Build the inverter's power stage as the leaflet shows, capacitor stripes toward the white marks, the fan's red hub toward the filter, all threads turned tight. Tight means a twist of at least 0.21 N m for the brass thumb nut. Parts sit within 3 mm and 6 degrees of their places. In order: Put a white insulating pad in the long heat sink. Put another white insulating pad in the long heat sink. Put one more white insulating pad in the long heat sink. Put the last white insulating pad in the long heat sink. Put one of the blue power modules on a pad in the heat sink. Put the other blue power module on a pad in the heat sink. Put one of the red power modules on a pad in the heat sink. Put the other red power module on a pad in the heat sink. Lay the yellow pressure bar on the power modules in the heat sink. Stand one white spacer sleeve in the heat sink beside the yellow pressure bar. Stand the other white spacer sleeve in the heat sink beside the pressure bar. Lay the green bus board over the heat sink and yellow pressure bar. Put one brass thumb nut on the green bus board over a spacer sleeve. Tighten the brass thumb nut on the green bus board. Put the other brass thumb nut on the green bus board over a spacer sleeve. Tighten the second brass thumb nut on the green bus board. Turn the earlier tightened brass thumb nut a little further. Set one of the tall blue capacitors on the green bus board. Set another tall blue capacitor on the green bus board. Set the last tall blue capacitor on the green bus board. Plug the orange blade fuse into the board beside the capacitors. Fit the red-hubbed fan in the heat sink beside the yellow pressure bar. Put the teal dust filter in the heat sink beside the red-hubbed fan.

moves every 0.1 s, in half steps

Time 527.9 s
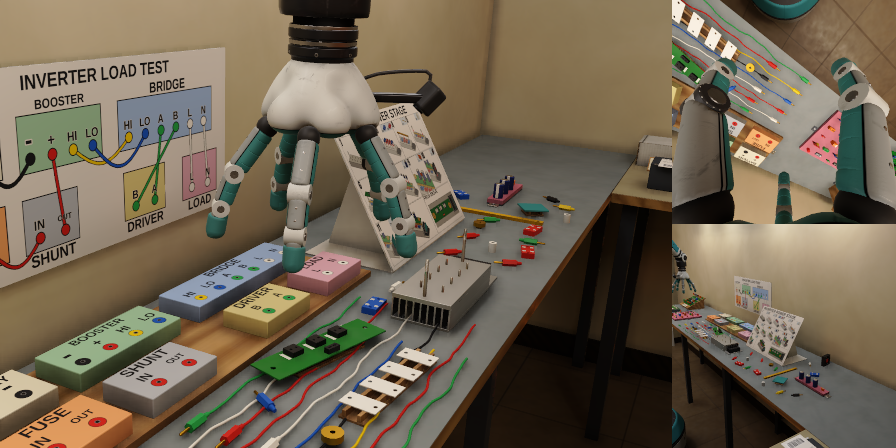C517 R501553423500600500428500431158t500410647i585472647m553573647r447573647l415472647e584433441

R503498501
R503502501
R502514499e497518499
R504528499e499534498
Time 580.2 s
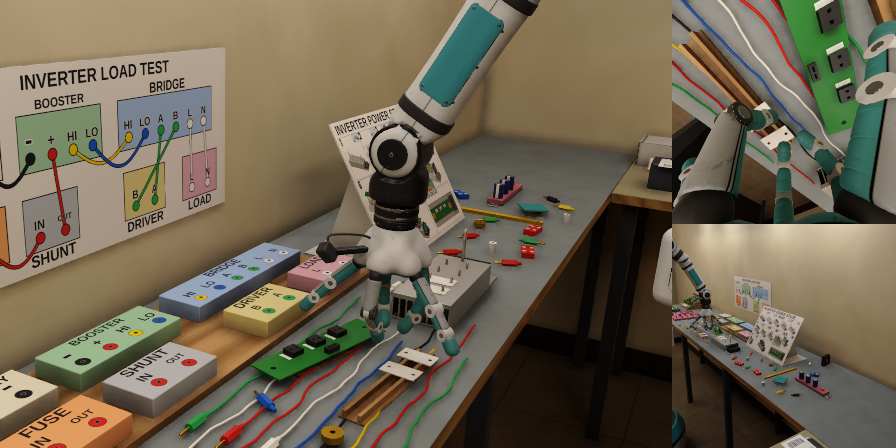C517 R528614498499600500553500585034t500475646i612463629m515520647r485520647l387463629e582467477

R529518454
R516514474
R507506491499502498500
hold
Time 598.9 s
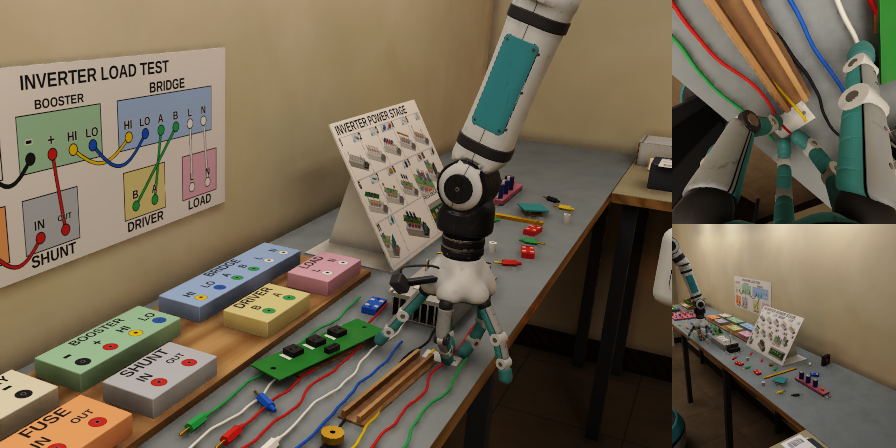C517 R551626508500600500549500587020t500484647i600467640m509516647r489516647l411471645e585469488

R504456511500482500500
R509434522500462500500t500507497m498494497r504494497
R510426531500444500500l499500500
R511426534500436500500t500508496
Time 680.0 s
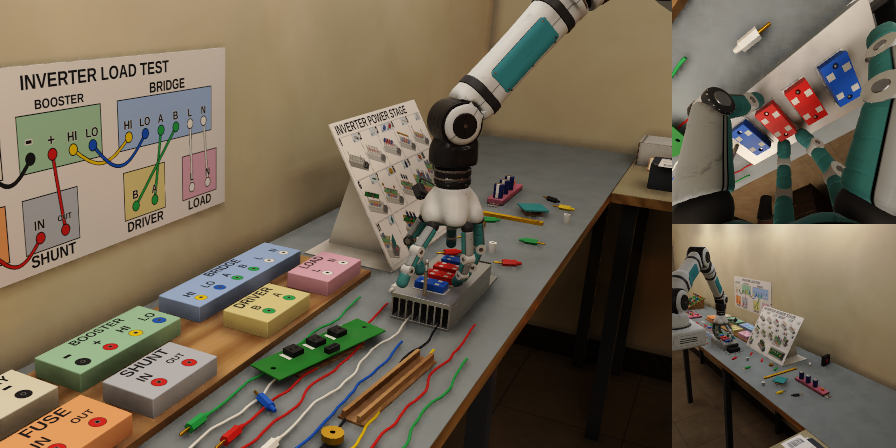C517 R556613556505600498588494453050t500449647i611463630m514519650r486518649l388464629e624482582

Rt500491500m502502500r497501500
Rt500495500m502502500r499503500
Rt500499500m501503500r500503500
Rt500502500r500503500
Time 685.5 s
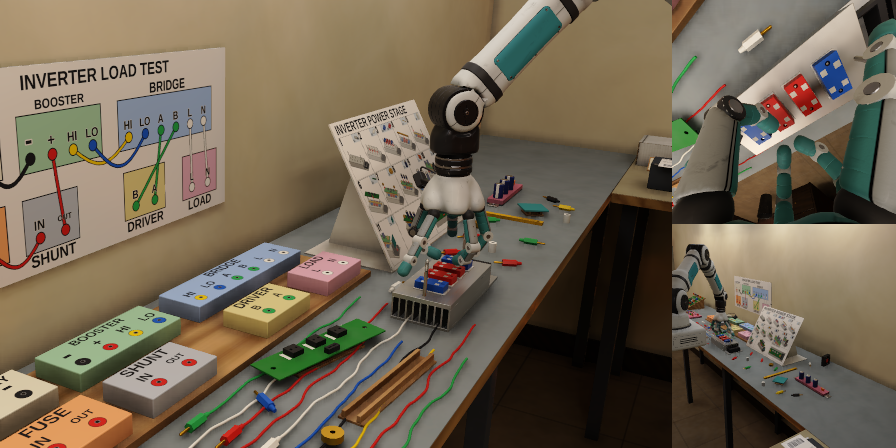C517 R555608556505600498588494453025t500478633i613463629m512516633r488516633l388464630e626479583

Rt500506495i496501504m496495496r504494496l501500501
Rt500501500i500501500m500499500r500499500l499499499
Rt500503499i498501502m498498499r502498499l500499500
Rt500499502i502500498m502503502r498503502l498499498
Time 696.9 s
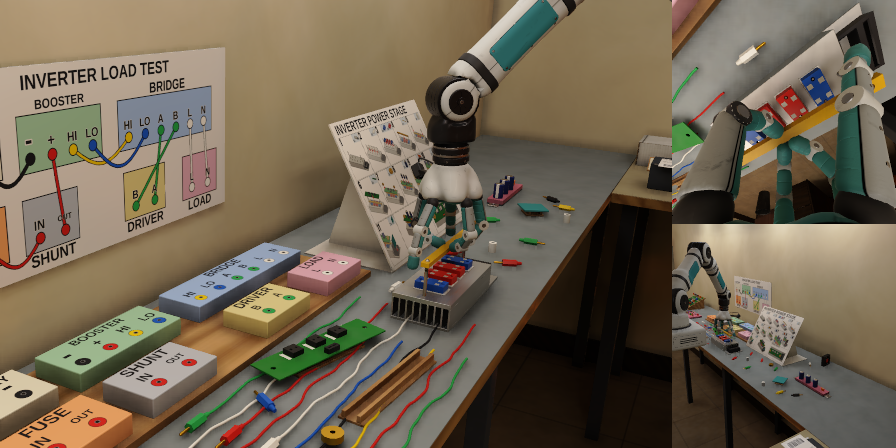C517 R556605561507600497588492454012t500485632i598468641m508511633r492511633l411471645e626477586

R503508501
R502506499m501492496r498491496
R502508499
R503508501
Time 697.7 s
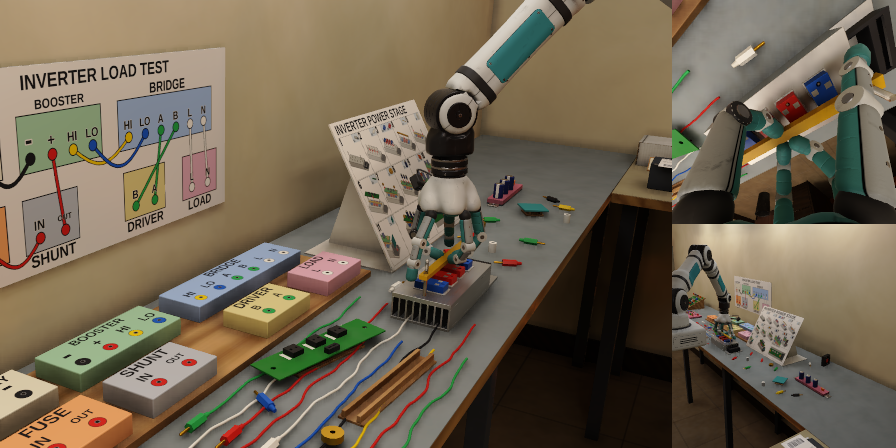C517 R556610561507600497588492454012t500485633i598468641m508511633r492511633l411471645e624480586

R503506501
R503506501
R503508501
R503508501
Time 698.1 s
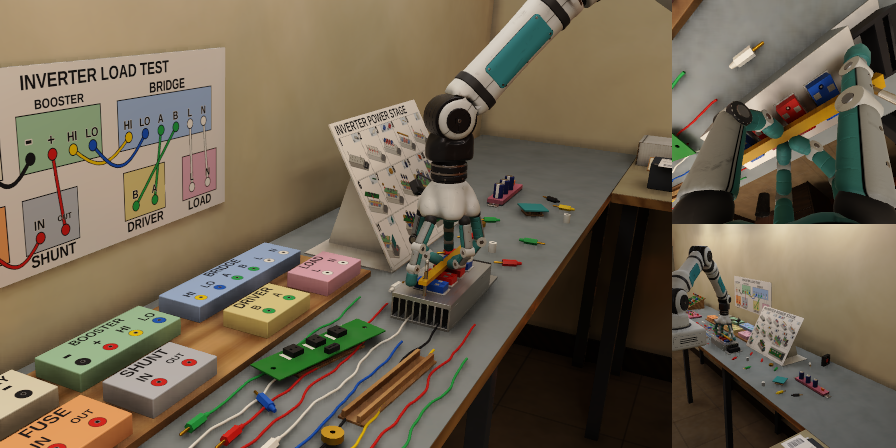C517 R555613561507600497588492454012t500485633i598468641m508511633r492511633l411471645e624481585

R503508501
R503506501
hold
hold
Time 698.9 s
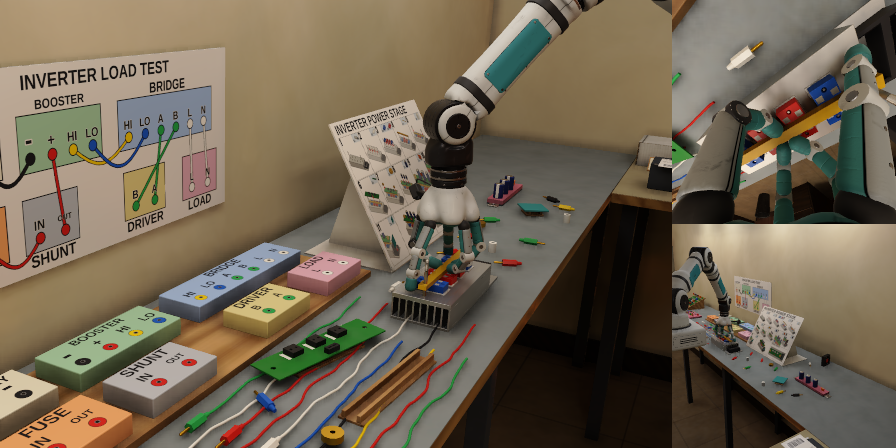C517 R555614561507600497588492454014t500484633i598468641m508512633r491512633l411471645e623482585

Rt500499500m501501500
Rt500499500i499500501m501501500r499501500
Rt500497500i500500501m502503500r498503500l498499499
Rt500497500i501500500m502503500r498503500
Rt500498500i504498497m502502500l493498496
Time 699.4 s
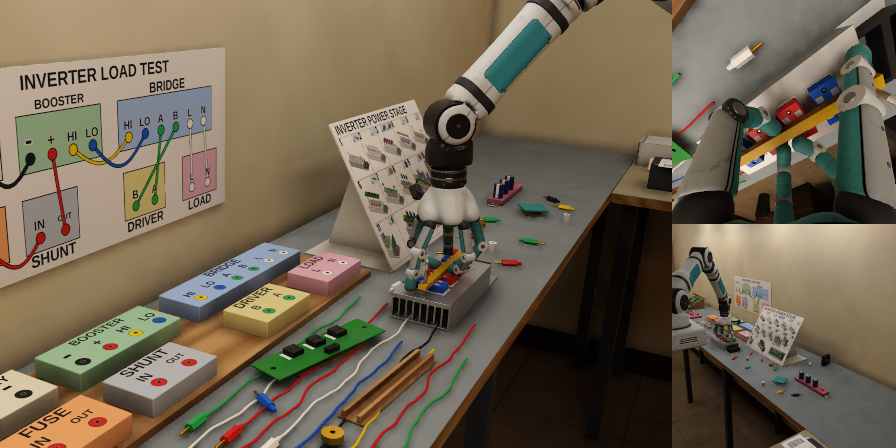C517 R555615561507600497588492454021t500481633i599468641m510515633r489515633l409471644e623482585

Ri507498495l488496493
Rt500501500i507498495l484495490
Ri505498496l487495491
Ri504498496l490497492
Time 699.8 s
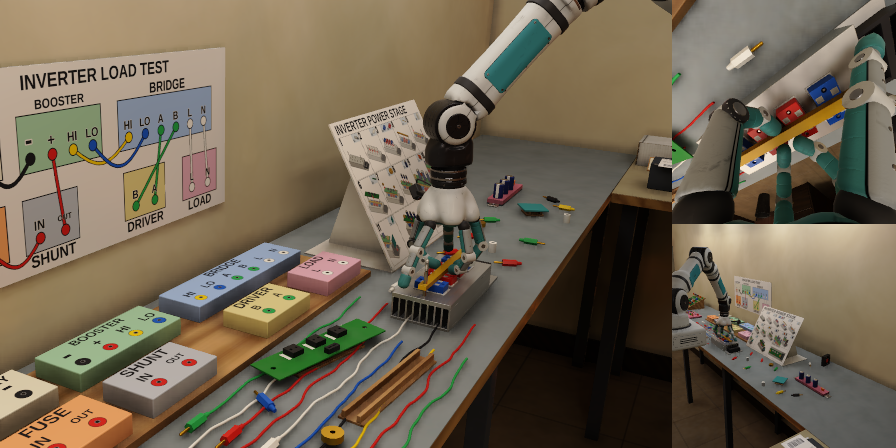C517 R555615561507600497588492454021t500481633i606466636m511515633r489515633l393465634e623482585

Ri504499496l494498495
hold
Rl498499498
R503488501i505498496
R503480501
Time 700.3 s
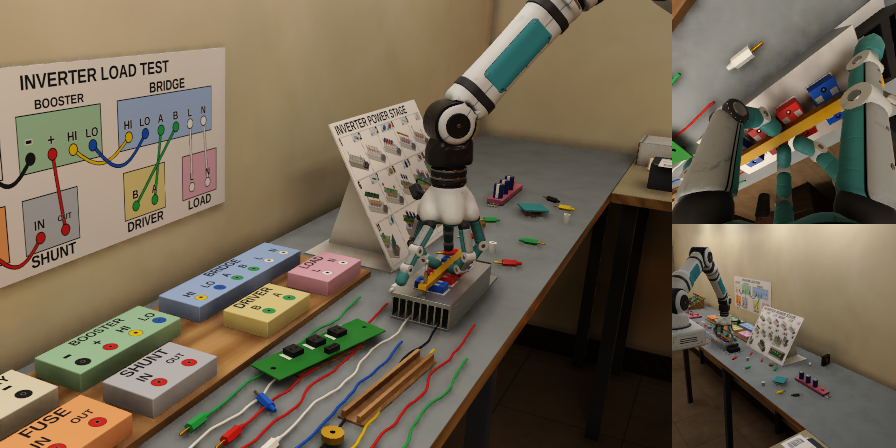C517 R555614561507600497588492454021t500482633i606466636m511515633r489515633l388464629e623482585

R503474501
R504476500i504499497
R502484499i504499496
hold
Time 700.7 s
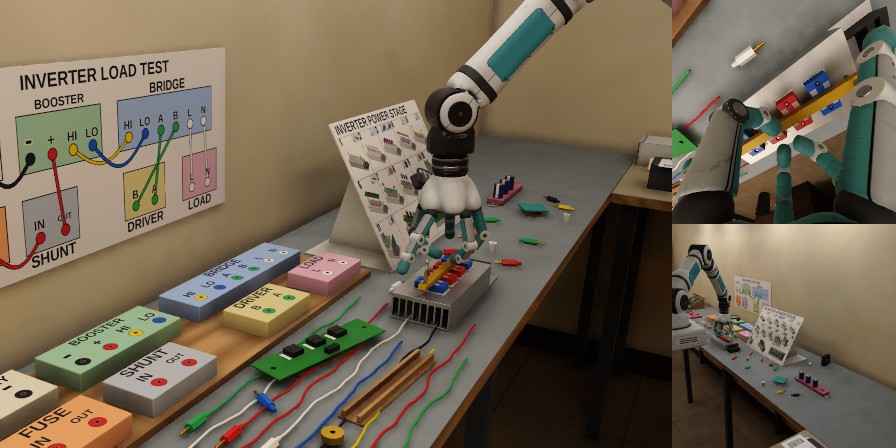C517 R556610561507600497588493454021t500482633i610464632m511515633r489515633l388463629e625479586

R503498501
hold
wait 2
Rt500497502m502502502r498502502
Rt500482512m511514512r490514512
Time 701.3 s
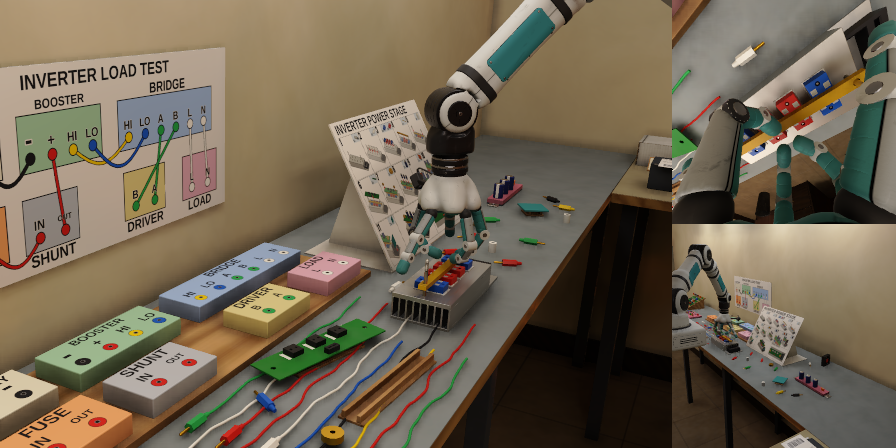C517 R556610561507600497588492454021t500481633i612464629m511515633r489515633l388463629e625479586

Rt500459517m526535518r474535518
Rt500442512m534547512r466547512
Rt500450501m530542501r470542501
Rt500470496m518526495r482526495
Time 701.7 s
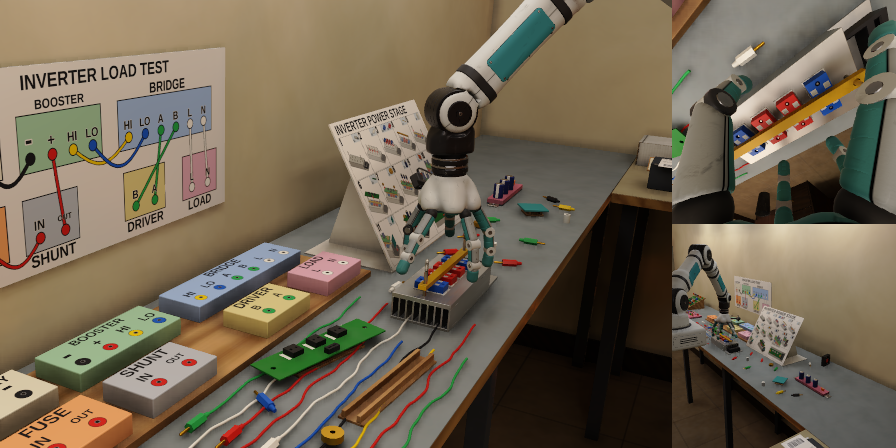C517 R556610561507600497588492454137t500422650i612464629m545561650r455561651l388463629e625479586

Rm508512496
hold
hold
hold
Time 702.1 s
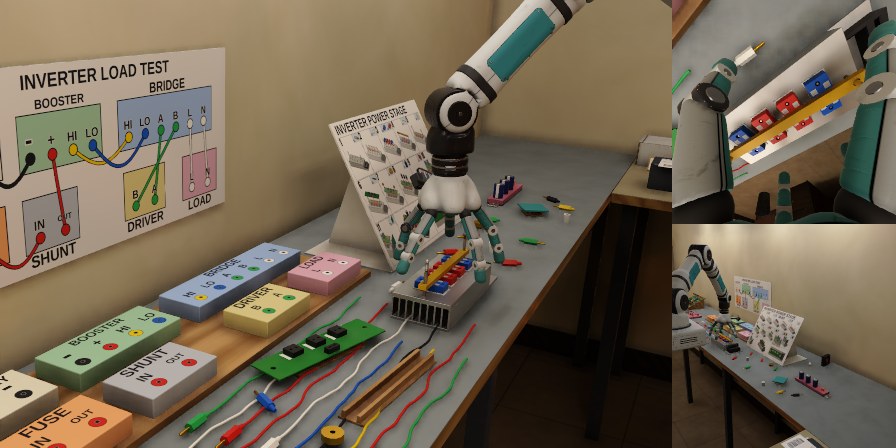C517 R556610561507600497588492454158t500410647i612464629m552573647r448573647l388463629e625479586

R505484513500502500500t500507500m498497500r502497500
R507470528501506502500t500510500m496494500r504494500
R510454543499514503500t500511500m494492500r505492500
R515446554500520500500t500509500m494492500r506492500
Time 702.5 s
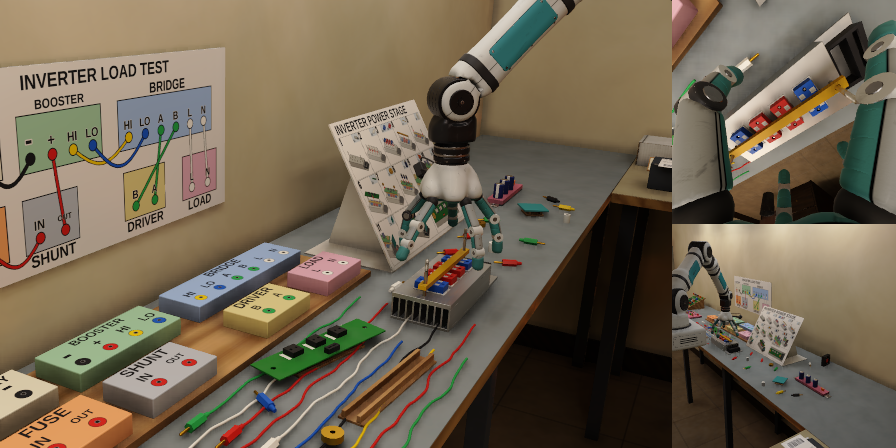C517 R556604566506600496586493449146t500420647i612464629m548566647r452567647l388463629e627474589

R517444566500526500500t500506500m494492500r506492500
R522448573501528502500t500505500m494492500r506491500
R525458580503528501500t500504500m494491500r506491500
R529472585503528501500t500505500m494491500r506491500
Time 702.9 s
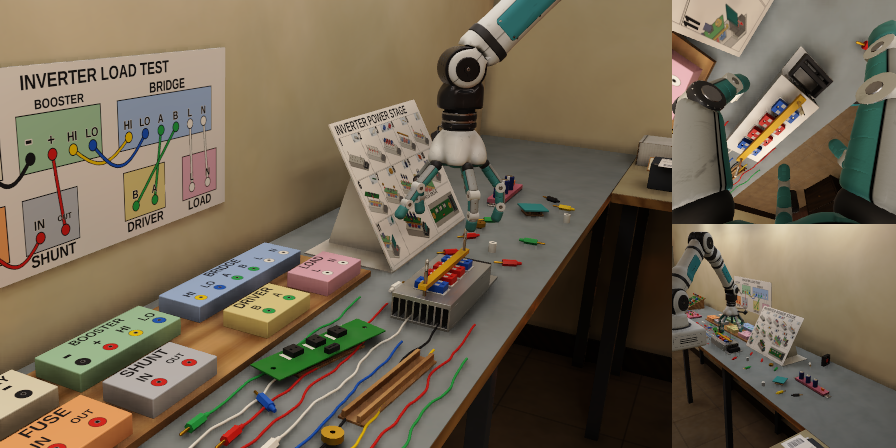C517 R560594582504600496574494433124t500428647i612464629m541556647r459556647l388463629e634464597

R535484583500522500500t500506500m493491500r507491500
R540490575500516500500t500508500m493491500r507491500
R542498559t500508500m493491500r507491500
R538502541502502499500t500508500m493491500r507491500
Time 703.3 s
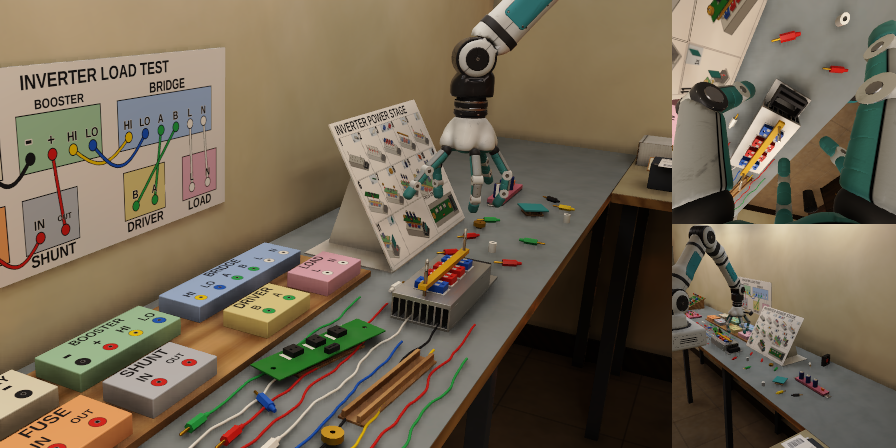C517 R568592598503600495565494424100t500437647i612464629m533545647r467545647l388463629e640459605

R523502521t500508500m493490500r507490500
Rt500508500m493490500r507490500
Rt500508500m493490500r507490500
Rt500509500m493491500r507491500
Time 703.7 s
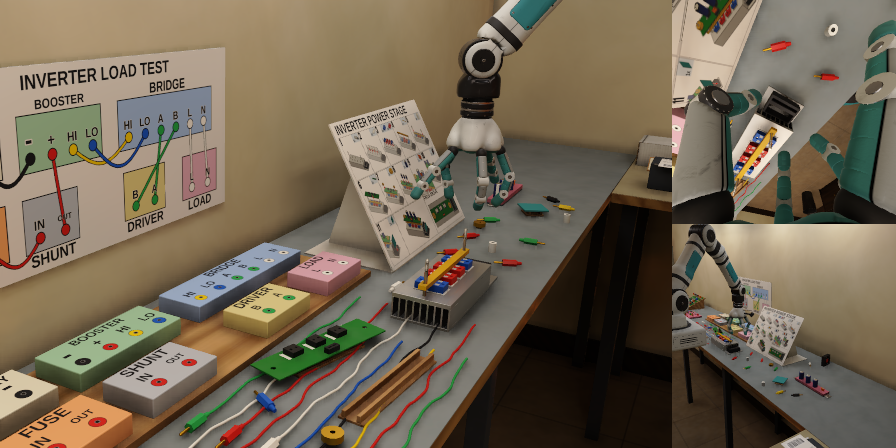C517 R571592600503600496565495424077t500446647i612464629m525535647r475535647l388463629e641458606

Rt500510500m494491500r507491500
Rt500511500m494491500r507491500 B499503500
Rt500511500m493490500r507490500 B498509500
Rt500511499m496495499r503495499 B497517500
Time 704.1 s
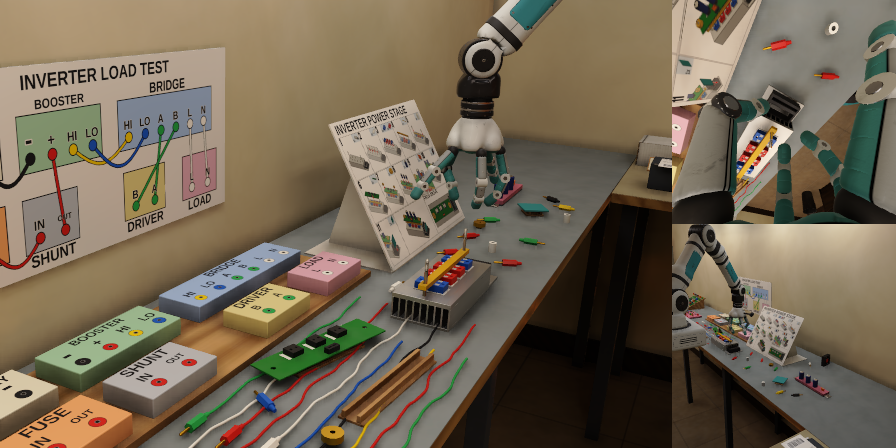C517 R570592599504600496565494424047t500461647i612464629m517523647r484523647l388463629e640458604

R501498497t500511499m496495499r503495499 B495525500
Rt500511500 B494532500
Rt500508500m500499500r500499500 B493537500
Rt500503499i499500501m497496499r503496499l501500501 B492542500
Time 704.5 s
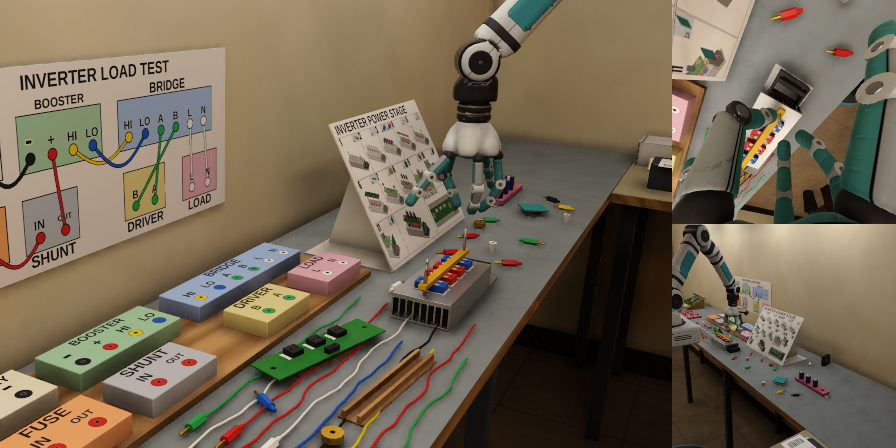C517 R566592586504600496565495424031t500474647i612464629m513518646r487518646l388463629e637458591

Rt500501500i501500500m500499500r501500500l499500500 B491547500
Rt500501500m500501500r500501500 B490550500
Rt500506498i498501502m498498498r502498498l502501502 B489553500
Rt500501500i499500500m500501500r499500500l501500500 B489555500
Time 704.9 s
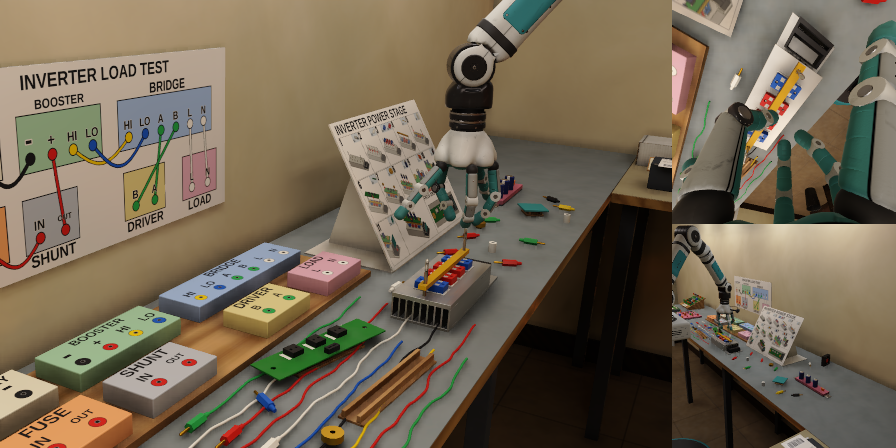C517 R560592565504600496565495424028t500477646i612464630m512517646r488517646l387463629e631458570

Rm501500500r499500500 B489556500
Rt500504498i501499499m498497499r502497499l502500502 B489555500
Rt500510495i499500501m495492496r505493496l503501503 B490553500
Rt500512494i496501503m493491495r507491495l506502505 B490551500
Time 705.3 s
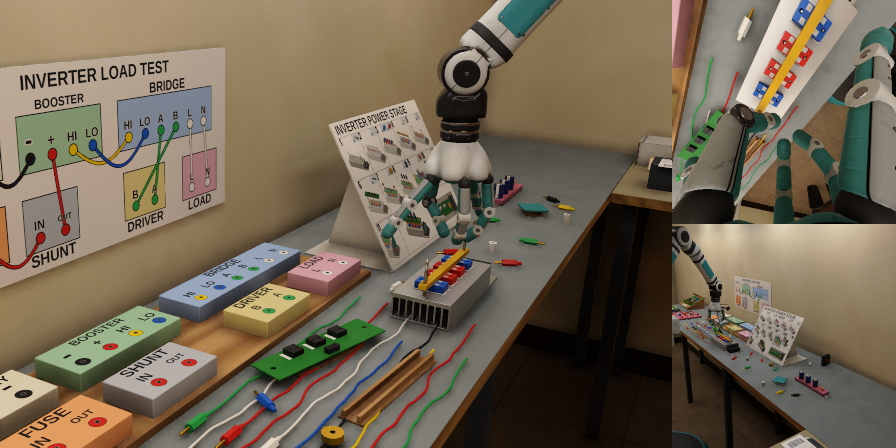C517 R553592542504600496565495424019t500482644i609464633m510514644r490514644l389464631e624458547

Rt500495503i504499496m503504502r497504502l498500498 B491548500
Rt500492505m505507504r495507504 B491544500
B492539500
B493533500
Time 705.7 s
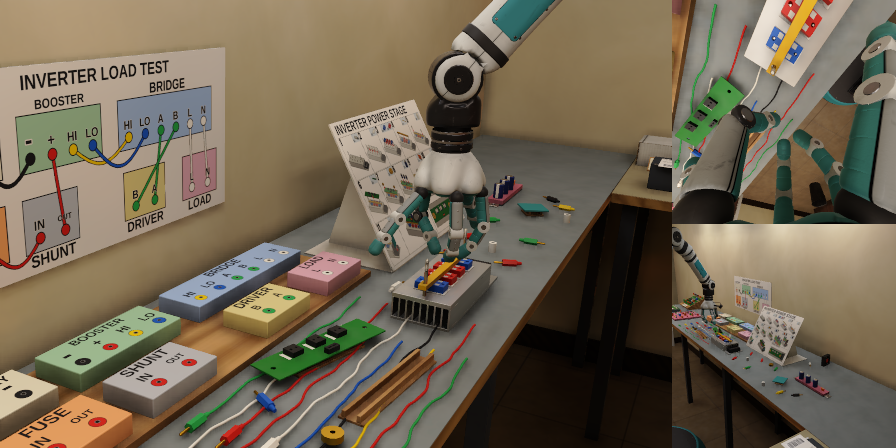C517 R548592525504600496565495424024t500479646i611464630m512516646r488516645l389464630e618458528

B495527500
B496520500
B498513500
hold
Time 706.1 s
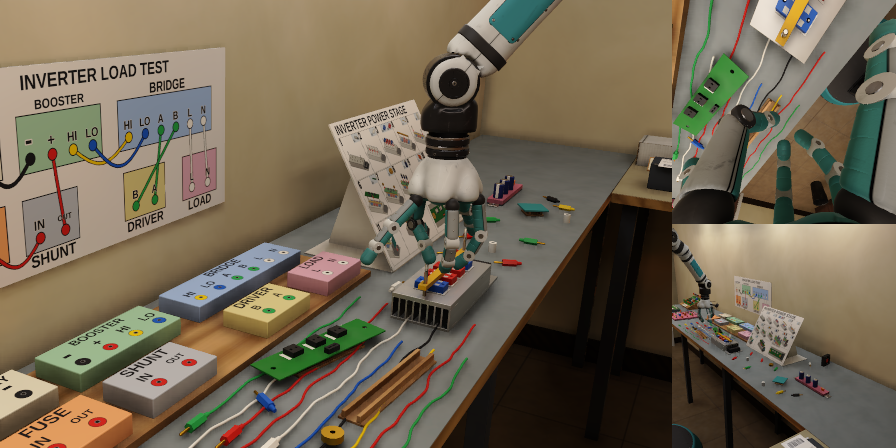C517 R545592514504600496565495424027t500478647i613463629m513517646r487518646l388464629e616458519

hold
hold
hold
hold
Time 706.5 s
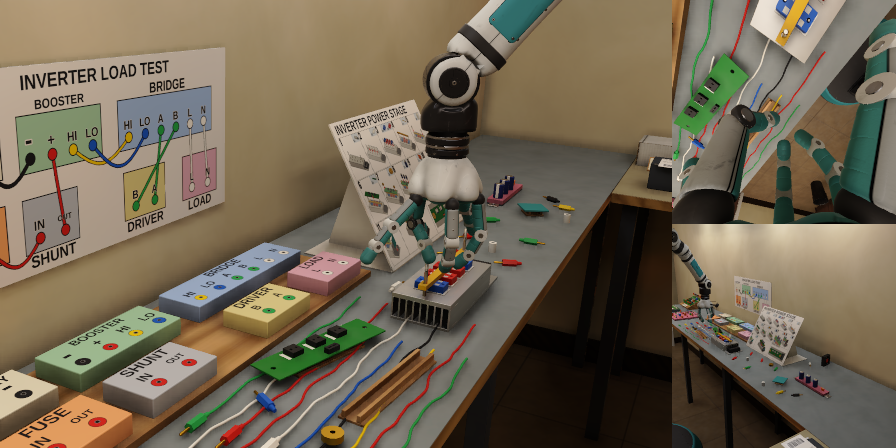C517 R545592514504600496565495424027t500478647i613463629m513517646r487518646l388464629e616458519

hold
hold
hold
R512496519
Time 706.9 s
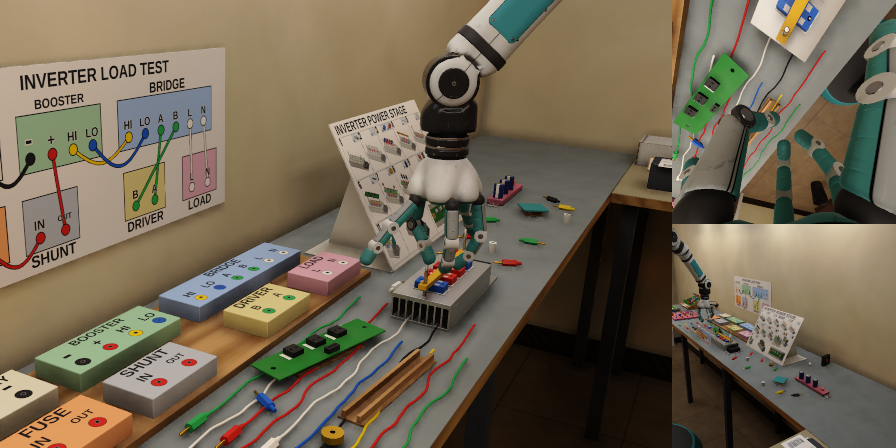C517 R545592514504600496565495424027t500478647i613463629m513517646r487518646l388464629e615458519

R524494540
R536494563500506500500
R544494579500512500500
R550496588501516502500
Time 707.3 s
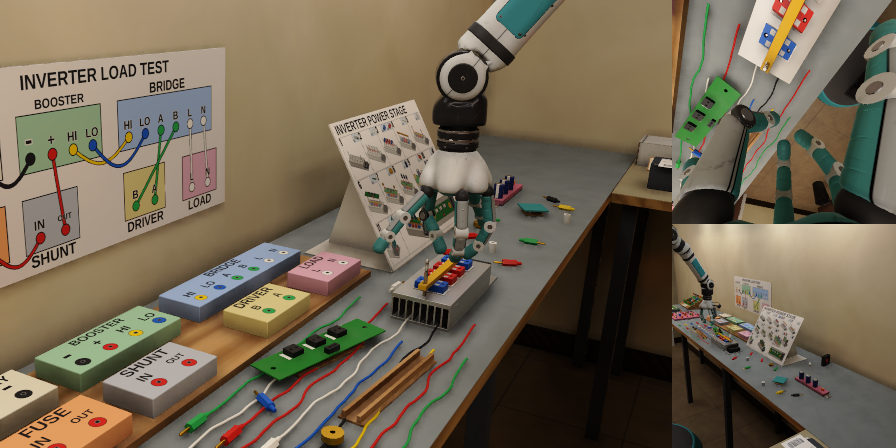C517 R551592526503600496562494421027t500478647i613463629m513517646r487518646l388464629e619455524

R552498589503520501500
R555500590502522499500
R555502590502524499500
R553506591503526501500
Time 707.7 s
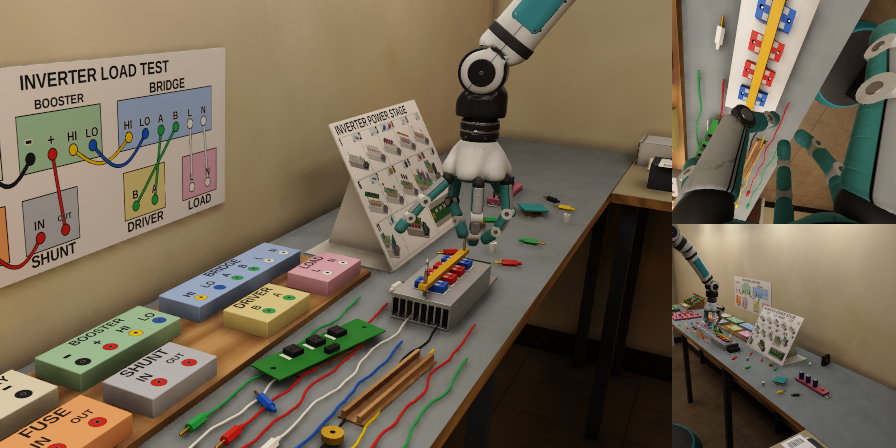C517 R561592543502600496550495414027t500478647i613463629m513517646r487518646l388464629e625452532

R551510592503528501500
R547512593502528499500
R545514594502528499500
R544516595502530499500
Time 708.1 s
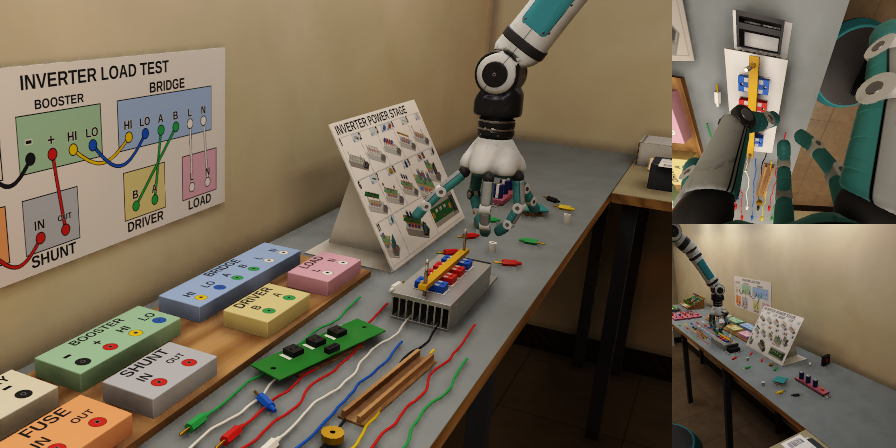C517 R571594563501600496531496405027t500478647i613463629m513517646r487518646l388464629e628452541

R542516595503530501500
R536516598504528500500
R534516598504528499500
R532518599502530499500
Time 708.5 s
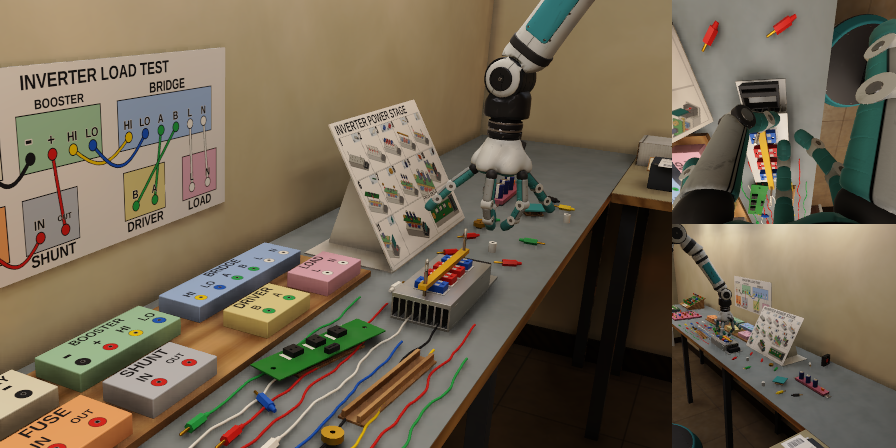C517 R579598584500600497509497400027t500478647i613463629m513517646r487518646l388464629e629455552

R532522597503530501500
R529526596503528501500
R528530594504526499500
R526534593504524499500
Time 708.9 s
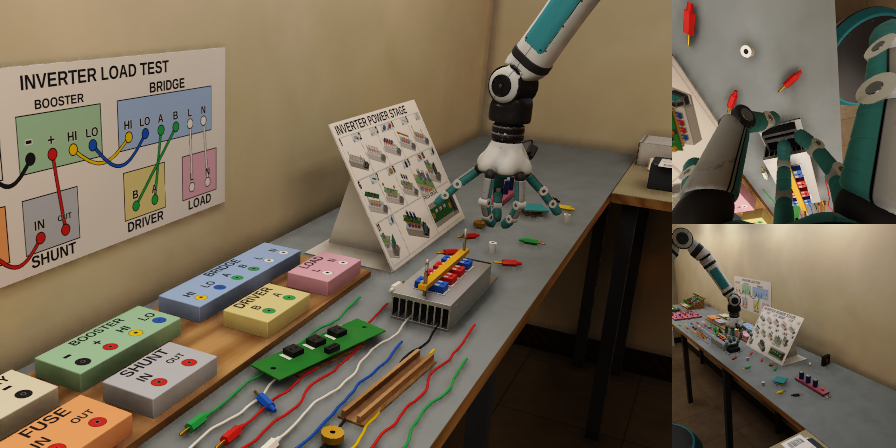C517 R586604608500600498485498401027t500478647i613463629m513517646r487518646l388464629e630462564

R522540590502522499500
R518544583502520499500
R515546571503516501500
R510540552503512501500
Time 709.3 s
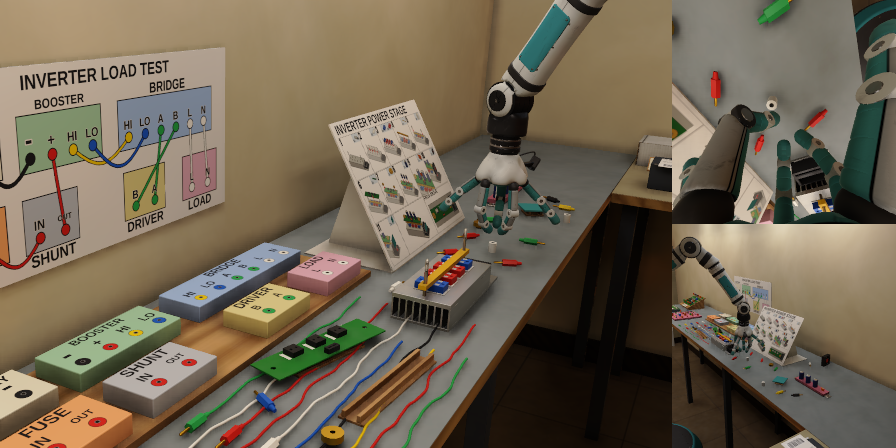C517 R589614627500600499471499404027t500478647i613463629m513517646r487518646l388464629e629472576

R507530534502508499500
R504514516
hold
hold
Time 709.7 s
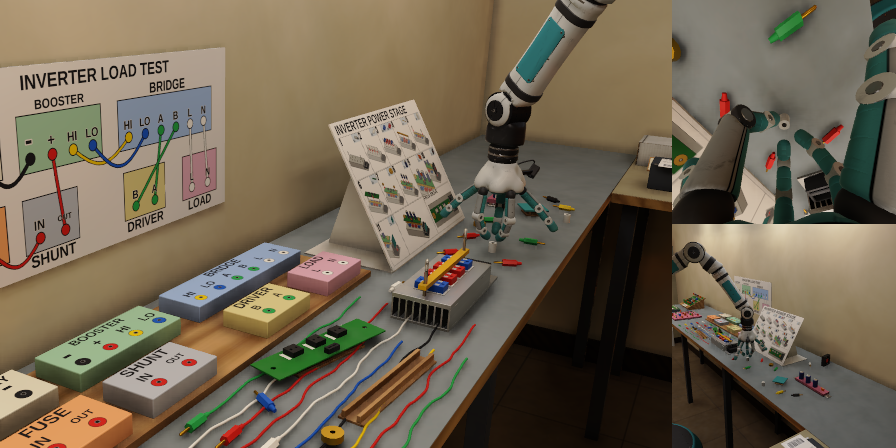C517 R590619631500600499467499406027t500478647i613463629m513517646r487518646l388464629e628477580

hold
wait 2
R499498498
hold
R501500497
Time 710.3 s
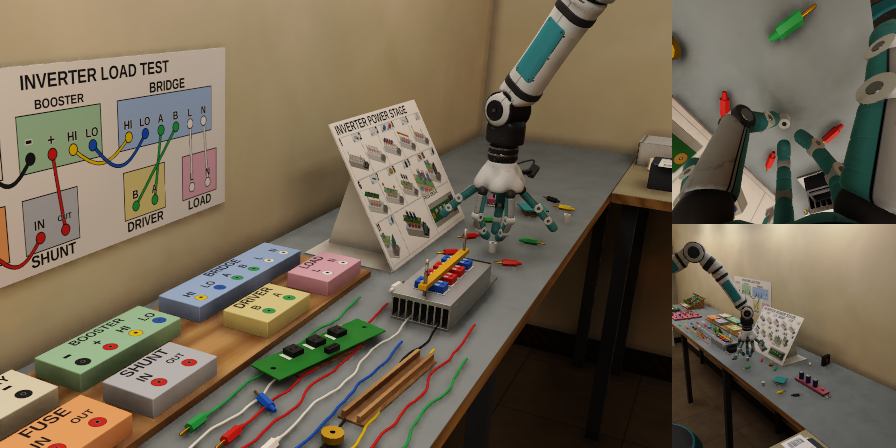C517 R590618631500600500467500405027t500478647i613463629m513517646r487518646l388464629e628476580

hold
hold
hold
R500512500
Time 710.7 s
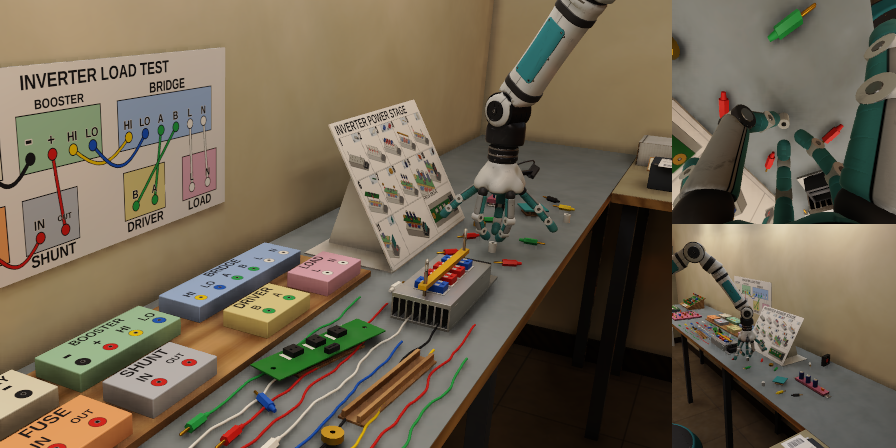C517 R590619631500600500467500405027t500478647i613463629m513517646r487518646l388464629e628477580

R499526498
R499528498
R500520500
R502510499
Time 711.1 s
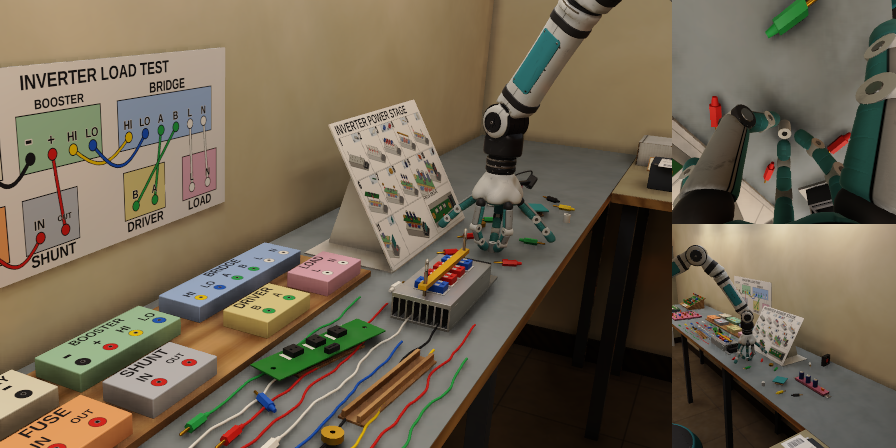C517 R590625631500600499467500405027t500478647i613463629m513517646r487518646l388464629e626480582

hold
hold
Rt500502500m499499500r501499500
Rt500505500m497497500r503497500
Rm497496500
